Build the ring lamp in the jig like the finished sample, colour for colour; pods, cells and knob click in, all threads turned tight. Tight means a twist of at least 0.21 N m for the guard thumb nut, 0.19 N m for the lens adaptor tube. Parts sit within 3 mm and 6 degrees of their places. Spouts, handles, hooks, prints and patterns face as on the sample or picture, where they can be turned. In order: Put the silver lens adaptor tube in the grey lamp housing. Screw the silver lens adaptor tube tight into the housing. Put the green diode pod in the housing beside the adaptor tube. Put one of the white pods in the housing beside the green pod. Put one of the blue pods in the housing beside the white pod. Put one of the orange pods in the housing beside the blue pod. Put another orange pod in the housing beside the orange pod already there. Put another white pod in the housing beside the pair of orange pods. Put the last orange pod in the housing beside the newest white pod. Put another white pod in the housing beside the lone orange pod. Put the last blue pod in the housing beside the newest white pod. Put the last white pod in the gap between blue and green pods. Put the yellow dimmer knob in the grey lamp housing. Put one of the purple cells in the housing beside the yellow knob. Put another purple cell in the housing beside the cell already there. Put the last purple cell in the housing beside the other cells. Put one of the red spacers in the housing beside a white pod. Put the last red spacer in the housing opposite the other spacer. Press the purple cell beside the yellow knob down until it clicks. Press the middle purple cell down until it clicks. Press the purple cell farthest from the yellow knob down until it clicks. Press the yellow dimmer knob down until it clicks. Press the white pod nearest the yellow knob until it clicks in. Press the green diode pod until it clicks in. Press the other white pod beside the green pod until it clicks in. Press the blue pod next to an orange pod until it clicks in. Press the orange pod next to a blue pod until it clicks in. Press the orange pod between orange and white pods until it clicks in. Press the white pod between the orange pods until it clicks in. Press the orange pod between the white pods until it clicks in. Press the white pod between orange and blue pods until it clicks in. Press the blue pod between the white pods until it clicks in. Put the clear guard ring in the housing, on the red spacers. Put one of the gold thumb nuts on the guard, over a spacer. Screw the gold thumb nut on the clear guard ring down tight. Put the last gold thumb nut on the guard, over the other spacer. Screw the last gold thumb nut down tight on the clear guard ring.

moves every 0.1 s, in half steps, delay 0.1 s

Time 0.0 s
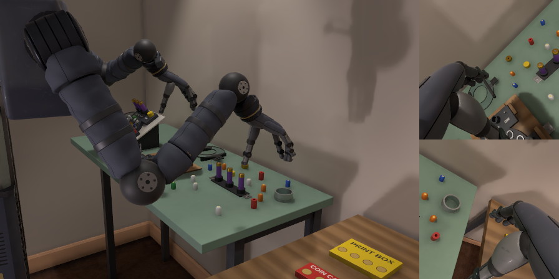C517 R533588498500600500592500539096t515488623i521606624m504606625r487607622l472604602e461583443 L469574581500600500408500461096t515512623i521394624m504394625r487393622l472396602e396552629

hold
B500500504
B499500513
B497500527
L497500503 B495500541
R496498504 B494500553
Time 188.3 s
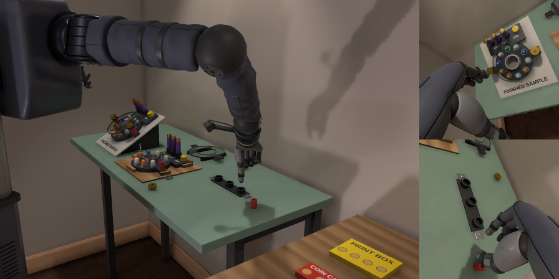C517 R524611519500600500514500599016t515525624i515569626m506544574r490540566l479539560e500515436 L366565634500600500434501425096t515512623i521394624m504394625r487393622l472396602e272524593

R537536469
R517530486500496500500
R504516496
R500504500
hold
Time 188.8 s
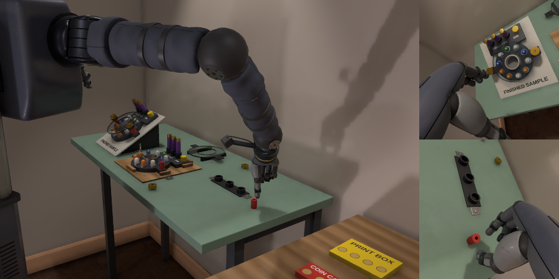C517 R531618513500600500511500599016t515525624i515569626m506544574r490540566l479539560e501517438 L366565634500600500434501425096t515512623i521394624m504394625r487393622l472396602e272524593

hold
R497512506
R493524513
R490528516
R493526513
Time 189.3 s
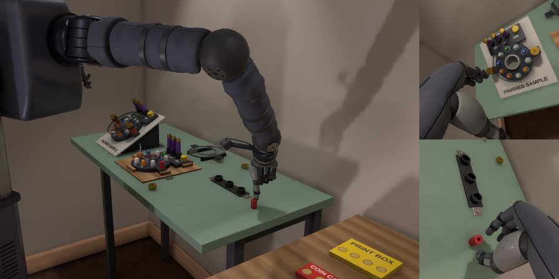C517 R530621514500600500511500599016t515525624i515569626m506544574r490540566l479539560e503518441 L366565634500600500434501425096t515512623i521394624m504394625r487393622l472396602e272524593

R496526507
R499528501
R500520500
hold
hold
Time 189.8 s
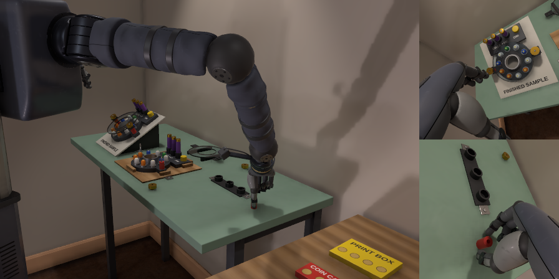C517 R529628516500600500511500599016t515525624i515569626m506544574r490540566l479539560e505520446 L366565634500600500434501425096t515512623i521394624m504394625r487393622l472396602e272524593

hold
Rt500504500i501494500
Rt500505500i501493500
Ri501493500
Rt499504500i500493500
Rt499504500i500494500
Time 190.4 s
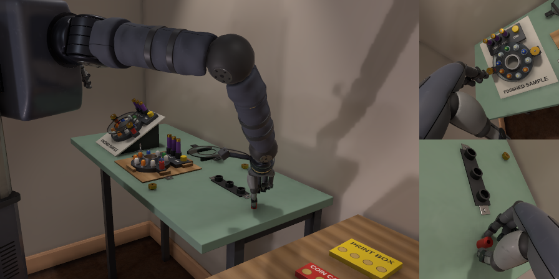C517 R529627516500600500511500599008t515530624i516562626m506544574r490540566l479539560e505520445 L366565634500600500434500425096t515512623i521394624m504394625r487393622l472396602e272524593

Rt500501500i501493499
Rt501504499i501494498
Rt502510497i502489496m500500497r500500497l500500498
R500496500t502516495i502487495
R496476504i502487495m500500497r500500497l501500497
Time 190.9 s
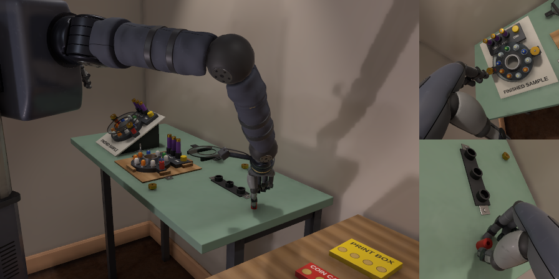C517 R529627516500600500511500599005t515531624i516558626m506544572r490540565l479539558e505519445 L366565634500600500434500425096t515512623i521394624m504394625r487393622l472396602e272524593

R485454513500498500500t501516495i502486495m500500497r500500497
R465446533500492500500t501515496m500500497r500500497l501501498
R447450551500488500500m500500497r500500497l500500498
R435458566500488500500
R430468571500486500500i503485495m500500497r500500497l500500498
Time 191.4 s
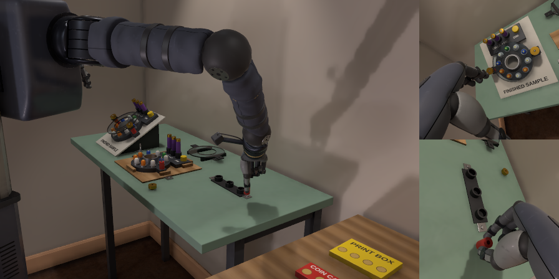C517 R520616524500600500505500600004t516532624i516558626m507544568r490540560l479540555e504517442 L366565634500600500434501425096t515512623i521394624m504394625r487393622l472396602e272524593

R426474573500486500500
R426478573500486500500
R424482574501486501500m500500497r500501498l500501498
R423484573501486501500
R424486574500486500500
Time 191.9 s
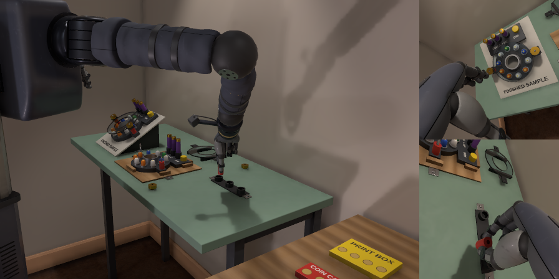C517 R501610544500600500492500600004t516532624i517558626m507544564r490540557l479541552e509519455 L366565634500600500434501425096t515512623i521394624m504394625r487393622l472396602e272524593

R426488573500486500500m500501499r499501499l500501499
R424490574500486500500
R426490573500486500500
R424490574501486501500r500502499
R424492574501486501500
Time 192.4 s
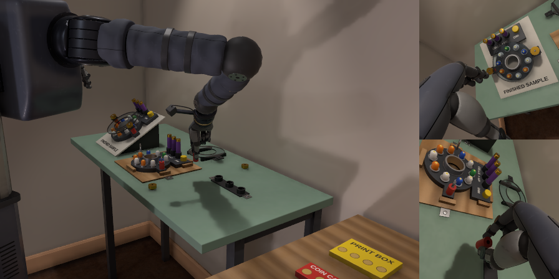C517 R481607564500600500478500598005t516532624i517558626m507545563r490541556l478542551e512523476 L366565634500600500434501425096t515512623i521394624m504394625r487393622l472396602e272524593

R426494573500486500500
R426494573500486500500e488510598
R424494574500486500500e482508598
R424496574500486500500e477510595
R423498573500486500500e471510592
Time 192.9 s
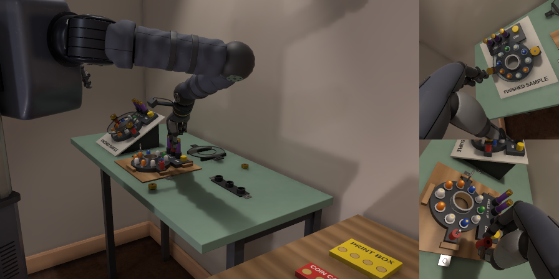C517 R461605584500600499466500594005t516532624i517558626m507545563r490543556l478542551e509526502 L366565634500600500434500425096t515512623i521394624m504394625r487393622l472396602e272524593

R426498573501486499500e462506595
R424498574501486499500
R424500574501486501500
R424502574501486501500
R427506571500486500500
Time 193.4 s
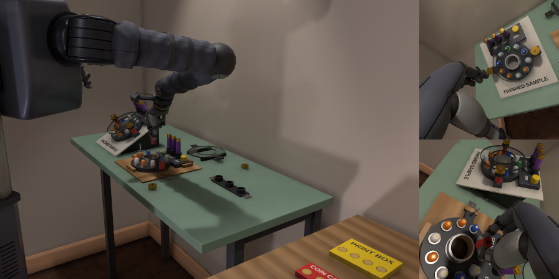C517 R441605605500600499454500589005t516532624i517558626m507545563r490543556l478542551e497529527 L366565634500600500434500425096t515512623i521394624m504394625r487393622l472396602e272524593

R441512557501486499500e445508564
R458514540503486500500e459508541
R480510520e478504523
R494502506e493502507
hold
